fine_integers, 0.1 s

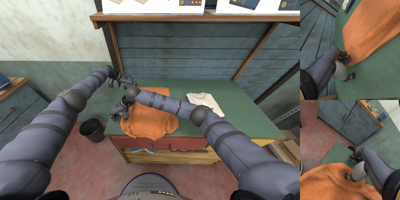R 456 174 816, 0 -3 -100, 6 100 -3, 40, tips 15 19 125, 21 74 125, 4 74 125, -12 74 122, -27 77 110. L 741 157 816, 28 -1 -96, -11 99 -4, 40, tips 14 -20 124, 21 -75 126, 4 -75 125, -12 -74 122, -27 -75 109. Base. Head 0 47. Camera 128 0 1333, 68 0 -73, 0 -100 0
45571,17358,81583,867,31392,-538,4036,1517,1860,12461,2058,7372,12531,419,7420,12543,-1234,7384,12192,-2744,7696,10968,74053,15665,81613,-1691,28555,-396,3952,1361,-2004,12423,2073,-7451,12564,407,-7461,12530,-1231,-7425,12150,-2733,-7525,10902,0,0,0,-23,8195

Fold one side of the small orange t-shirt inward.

45662,17335,81353,869,31413,-516,3264,1517,2360,12461,2058,7272,12531,420,7320,12543,-1234,6901,12188,-2735,7127,10959,74141,15843,81238,-1712,28565,-328,2364,1561,-3304,12223,2073,-6651,12464,407,-7161,12430,-1230,-6898,12147,-2703,-7105,10899,-15,0,2,-28,8195
